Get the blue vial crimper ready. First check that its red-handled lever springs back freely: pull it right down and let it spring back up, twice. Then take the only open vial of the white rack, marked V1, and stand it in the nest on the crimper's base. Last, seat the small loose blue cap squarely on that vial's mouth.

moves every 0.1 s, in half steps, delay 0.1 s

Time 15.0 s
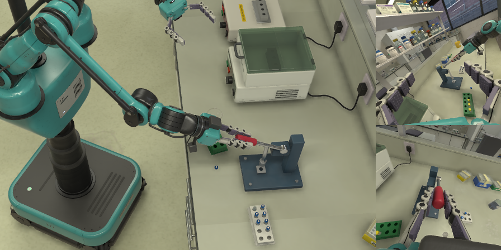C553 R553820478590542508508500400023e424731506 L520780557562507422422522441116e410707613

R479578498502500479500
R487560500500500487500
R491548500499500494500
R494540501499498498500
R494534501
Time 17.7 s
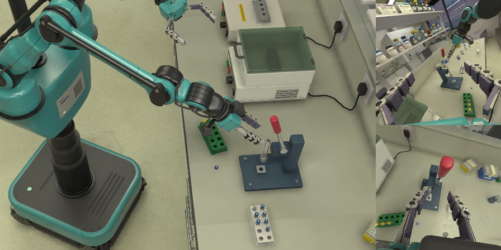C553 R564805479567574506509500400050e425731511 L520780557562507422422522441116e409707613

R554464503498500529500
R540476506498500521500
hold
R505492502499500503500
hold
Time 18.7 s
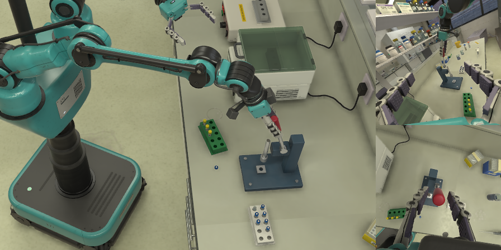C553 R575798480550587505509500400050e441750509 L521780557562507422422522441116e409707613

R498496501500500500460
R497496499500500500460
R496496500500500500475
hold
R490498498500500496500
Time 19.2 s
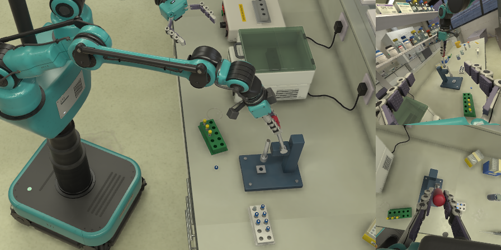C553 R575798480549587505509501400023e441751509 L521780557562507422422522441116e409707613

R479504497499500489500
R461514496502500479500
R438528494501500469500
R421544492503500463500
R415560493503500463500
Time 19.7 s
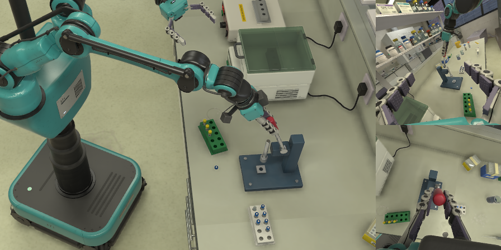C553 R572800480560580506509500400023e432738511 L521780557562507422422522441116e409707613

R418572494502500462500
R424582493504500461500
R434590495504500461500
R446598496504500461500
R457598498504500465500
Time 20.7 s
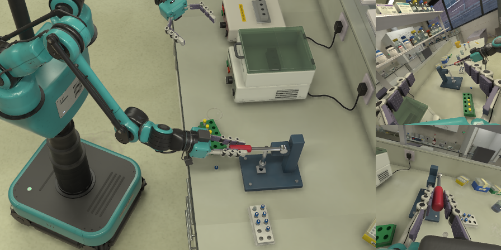C553 R552827478595529508508501400023e430739502 L520780557562507422422522441116e410707613

R494534501
hold
hold
R494518501498498510500
hold
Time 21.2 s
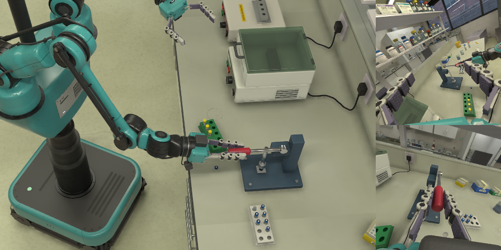C553 R552831478597524508508501400023e433743501 L520780557562507422422522441116e410707613

hold
R494514501498498510517
R496510500
R496508500
R497490499
R497494497501506506500
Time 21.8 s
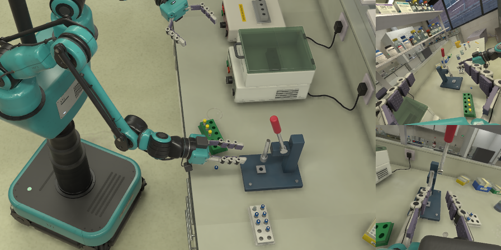C553 R551832477596528509509500400040e432742501 L521780556562507422422522441116e409707613

R502504490502512508500
R510518480504520514500
R516528468505526520500
R517534461506534523500
R517538457508538527500
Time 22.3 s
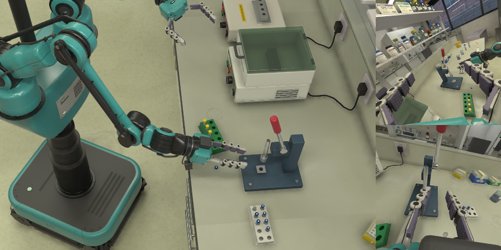C553 R554837473593538496494504400040e433742503 L521780557562507422422522441116e409707613

R517538457508540527500
R519538456508540527500
R519540456508540527500
R519540456508540527500
R518540454506540528500
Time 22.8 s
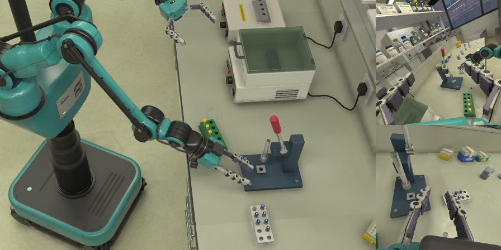C553 R558846464579556475466506406040e437745507 L520780557562507422422522441116e409707613

R518540454506540528500
R517538457508538527500
R515534460507536525500
R512528468506530522500
R507520477505522515500
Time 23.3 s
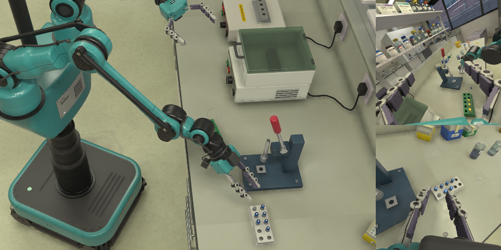C553 R562854455558571460442501419040e443754508 L521780557562507422422522441116e409707613

R502510486502514508500
hold
hold
R498496501500500500500
hold
hold
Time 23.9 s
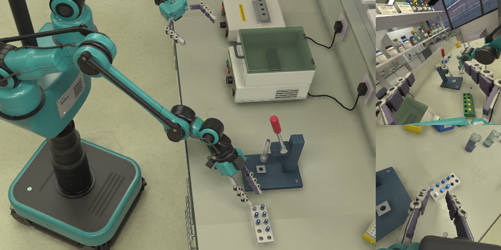C553 R563855453553573457437500422040e444757508 L520780557562507422422522441116e409707613

R499510498500500500477
R501524497
R503540497
R505548496
R505546496
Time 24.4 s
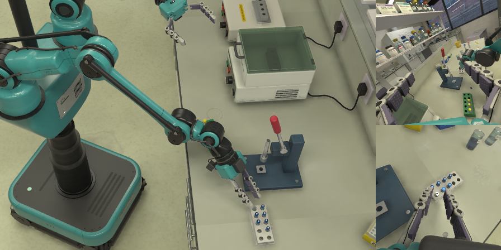C553 R564861452553573457437500422017e446761507 L520780557562507422422522441116e409707613

R505536496
R503526497
R501518497
hold
R499502498
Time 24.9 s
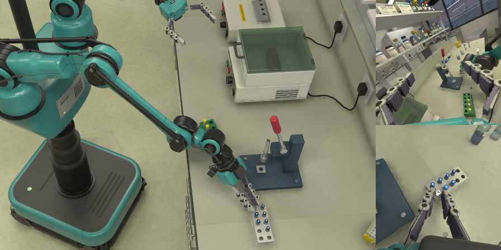C553 R565868452553573457437500422017e448767506 L520780557562507422422522441116e409707613

hold
hold
hold
R498496501500500500491
hold
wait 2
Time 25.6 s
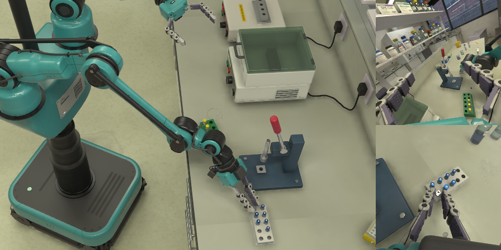C553 R565868452553573457437500422016e448767506 L520780557562507422422522441116e409707613

hold
hold
R498486501500500500497
R498474501
R498456501
R498446505
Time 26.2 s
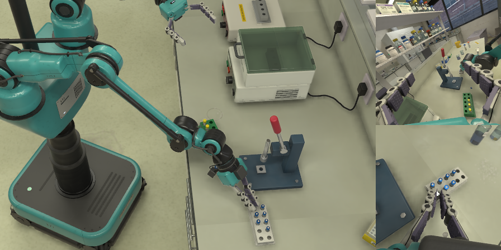C553 R565867452553573457437500422009e448766506 L521780557562507422422522441116e409707613

R502448532
R507460563
R512478593
R515492608
R515502614
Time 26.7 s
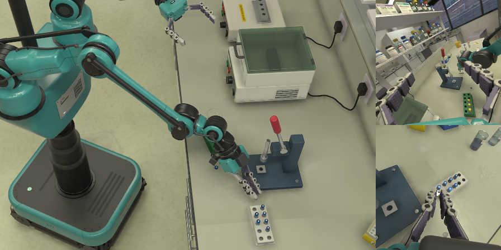C553 R566858462553574457437500422008e447759513 L520780557562507422422522441116e409707613

R514506612
R517508604
R523510593
R524508571
R522506547
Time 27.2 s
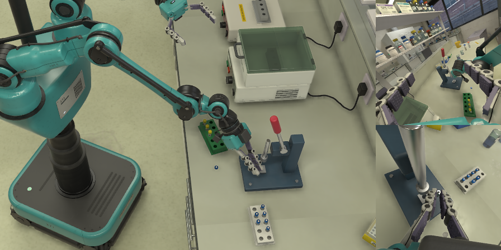C553 R571860484552573457437499422008e450761523 L520780557562507422422522441116e409707613

R513504523
R504500509502498499500
hold
hold
hold
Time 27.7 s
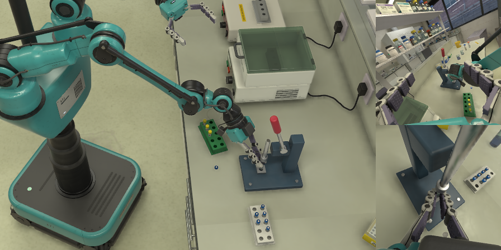C553 R573861489553573458437500422008e451762525 L521780557562507422422522441116e409707613

hold
hold
hold
R498496496
hold
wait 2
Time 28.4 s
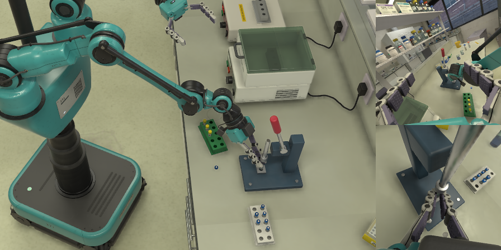C553 R573861489553574458438500422008e451763524 L521780557562507422422522441116e409707613

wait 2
R497500499
R497504499
R497508499
R497508499
R496508500
R496508500
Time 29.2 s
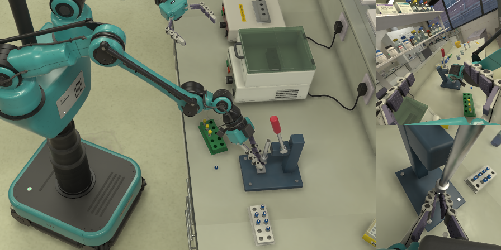C553 R573863489553574458438500422008e451764524 L521780557562507422422522441116e409707613

R496508500
hold
hold
hold
R498498501500500500517
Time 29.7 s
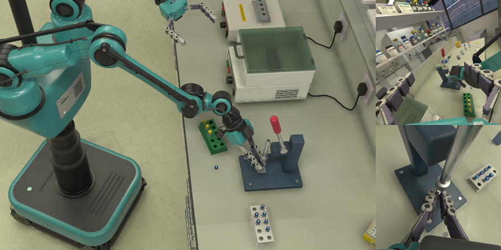C553 R573865489553573458438500422008e451765524 L521780557562507422422522441116e409707613

hold
hold
hold
R496494500
R485488507
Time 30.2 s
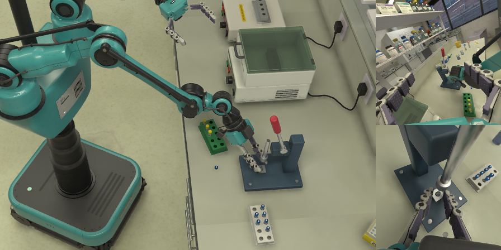C553 R573865489553573458438500422026e451765524 L521780557562507422422522441116e409707613

R472480515499500498500
R445474523497500497500
R419472524495500494500
R393480516491500491500
R379488505491500489500
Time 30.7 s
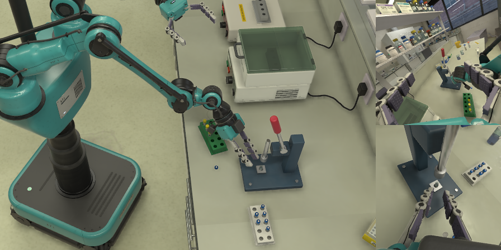C553 R561861493556571456438500422026e447754527 L521780557562507422422522441116e409707613

R377494497490502487500
R385496494490502487500
R405496495491502491500
R429496495495500494500
R459496497497500497500
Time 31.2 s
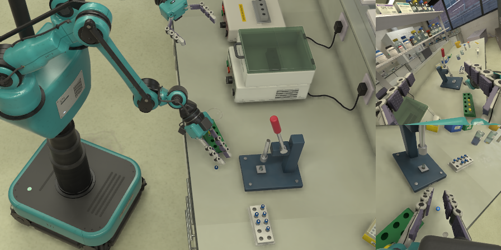C553 R540860493561562451438500422026e442746528 L520780557562507422422522441116e409707613

hold
hold
hold
hold
hold
R496514502
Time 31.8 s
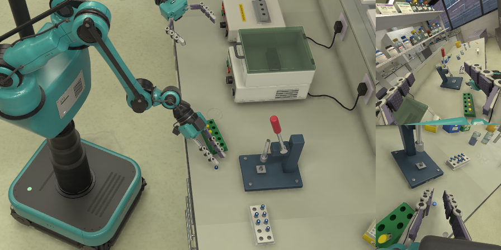C553 R537860492561562451438500422026e441745528 L521780557562507422422522441116e409707613

R495534503
R493552503
R493560503
R495550503
R495536503
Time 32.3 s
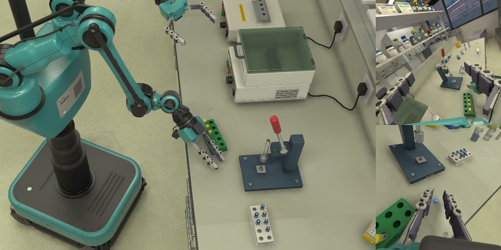C553 R537869493561562451438500422026e446753528 L521780557562507422422522441116e409707613

R496518502
hold
hold
hold
R497496499500502500484
hold
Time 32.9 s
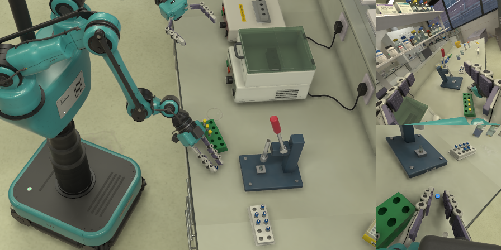C553 R537873493561562451438500422026e448755528 L521780557562507422422522441116e409707613

hold
hold
hold
hold
R497496499502498499496
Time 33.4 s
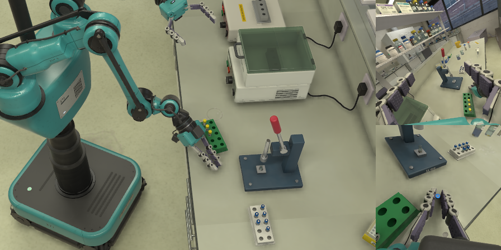C553 R536873493561562450437500422013e448755528 L521780557562507422422522441116e409707613

R497496499502498499504
hold
hold
R499482498
R505464497
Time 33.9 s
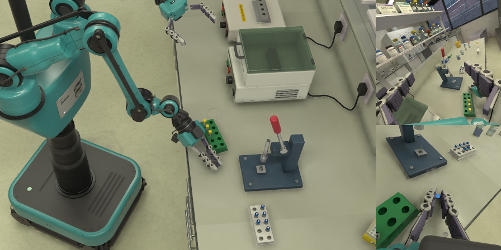C553 R537873493561562451438500422013e447755527 L521780557562507422422522441116e409707613

R523440494
R545428492
R578438493
R606460495
R624480498
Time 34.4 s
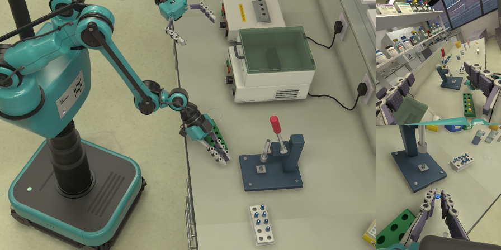C553 R545862492561563451437500422013e444749527 L520780557562507422422522441116e409707613

R630490500
R616494493498500496500
R594496485
R565498479
R541500479
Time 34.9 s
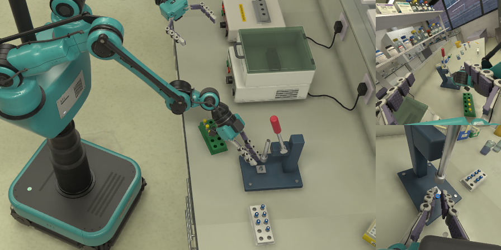C553 R571860490561562450437500422013e450761527 L521780557562507422422522441116e409707613

R519500484
hold
hold
R497496499500500500500
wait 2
R498498501
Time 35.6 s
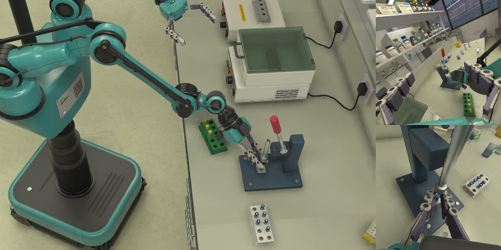C553 R574861488561562451437500422013e451764526 L521780557562507422422522441116e409707613

hold
R498502501
R497504499
hold
hold
hold
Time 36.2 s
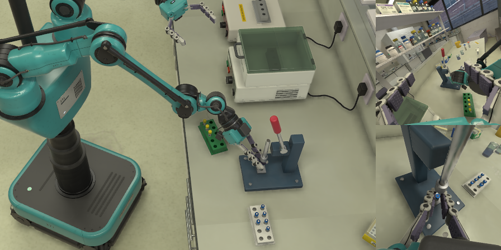C553 R574862488561562451437500422013e451765526 L521780557562507422422522441116e409707613

hold
R497498499
R498500501
hold
hold
R497500499
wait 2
R497496499
hold
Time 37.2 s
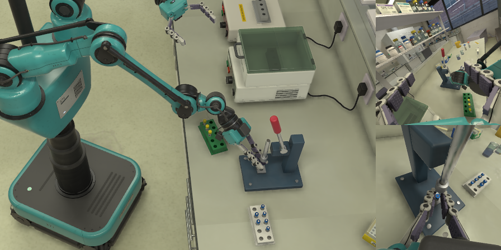C553 R574862488562561450437500422013e452765526 L520780557562507422422522441116e409707613

hold
hold
R497496499500500500523 L496496500
hold
hold
hold
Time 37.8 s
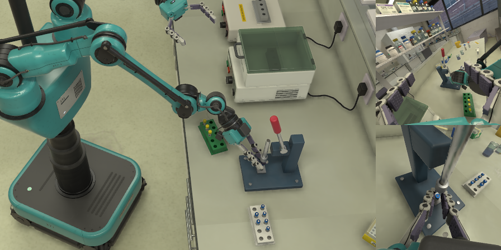C553 R574862488561562451437500422022e452765526 L520780557562507422422522441116e409707613

hold
hold
R495496503
R484492509
R470484521501500502500
R454466534504500505500
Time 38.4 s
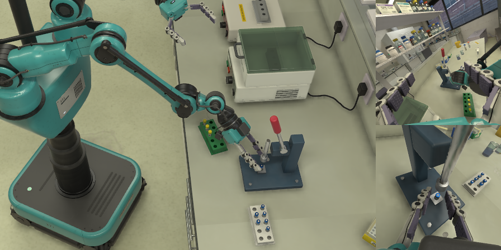C553 R573862489561562451437500422036e451764526 L521780557562507422422522441116e409707613

R444450541509500511500
R443436544514500516500
R450434539516500519500
R461444529515500517500
R473458519510500513500
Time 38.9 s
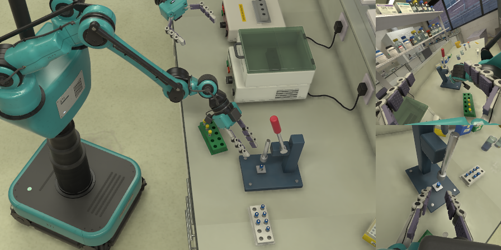C553 R563851497555571456437500422036e445750529 L520780557562507422422522441116e409707613

R484476509
hold
hold
hold
hold
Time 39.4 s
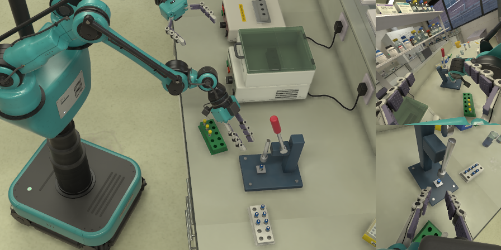C553 R560848499552574458437500422036e441745529 L521780557562507422422522441116e409707613

hold
hold
hold
hold
hold
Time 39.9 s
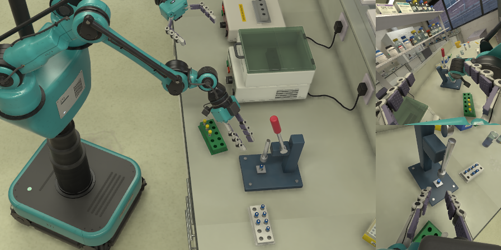C553 R560848499552574458437500422036e441745529 L520780557562507422422522441116e409707613

done
